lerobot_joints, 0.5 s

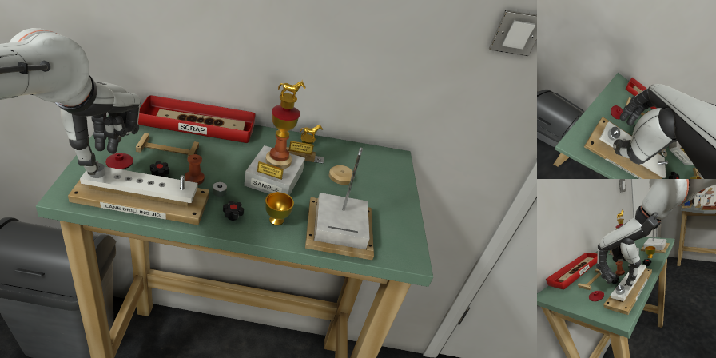R joints -3 8 101 -1 38 -23, 687 76 958, 5 1 -100, 98 19 5, 45, tips 22 32 177, 34 99 178, 9 99 178, -14 59 83, -31 56 76. Torso joints 370. Camera 79 -402 1513, 76 18 -62, 31 -94 11
{"j1.pos": -3.3, "j2.pos": 7.7, "j3.pos": 100.7, "j4.pos": -1.0, "j5.pos": 37.7, "j6.pos": -23.0, "grip.pos": 33, "thumb_x.pos": 21.8, "thumb_y.pos": 32.2, "thumb_z.pos": 176.7, "index_x.pos": 33.9, "index_y.pos": 98.7, "index_z.pos": 178.4, "middle_x.pos": 9.4, "middle_y.pos": 98.5, "middle_z.pos": 178.1, "ring_x.pos": -14.0, "ring_y.pos": 59.0, "ring_z.pos": 83.1, "little_x.pos": -30.6, "little_y.pos": 55.7, "little_z.pos": 76.3, "t1.pos": 369.9}

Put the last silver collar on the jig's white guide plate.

{"j1.pos": 7.3, "j2.pos": 15.5, "j3.pos": 88.2, "j4.pos": 6.1, "j5.pos": 45.9, "j6.pos": -40.4, "grip.pos": 34, "thumb_x.pos": 21.8, "thumb_y.pos": 32.9, "thumb_z.pos": 176.7, "index_x.pos": 33.7, "index_y.pos": 100.5, "index_z.pos": 178.4, "middle_x.pos": 9.3, "middle_y.pos": 100.2, "middle_z.pos": 177.7, "ring_x.pos": -13.9, "ring_y.pos": 57.9, "ring_z.pos": 90.5, "little_x.pos": -30.5, "little_y.pos": 55.8, "little_z.pos": 81.5, "t1.pos": 370.0}
